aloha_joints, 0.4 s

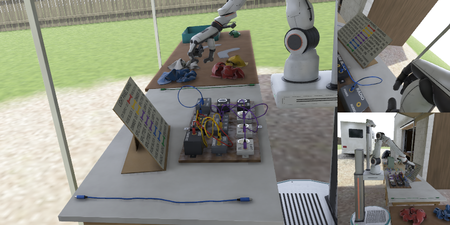R joints 39 6 124 -101 -56 86, 530 -157 235, 15 10 -98, 89 43 17, 11, tips 24 44 154, 25 90 156, 9 62 105, -14 58 94, -30 55 85. Torso joints 586. Base. Camera 337 1661 687, 20 -91 -36, -98 -17 -11
[0.673, 0.104, 2.170, -1.767, -0.979, 1.502, 0.08, 0.024, 0.044, 0.154, 0.025, 0.090, 0.156, 0.009, 0.062, 0.105, -0.014, 0.058, 0.094, -0.030, 0.055, 0.085, 0.586, 0.000, 0.000, 0.000]

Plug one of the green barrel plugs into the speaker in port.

[0.840, 0.335, 1.882, -1.861, -1.299, 1.565, 0.08, 0.024, 0.045, 0.154, 0.025, 0.090, 0.156, 0.009, 0.062, 0.105, -0.014, 0.058, 0.094, -0.029, 0.055, 0.085, 0.586, 0.000, 0.000, 0.000]
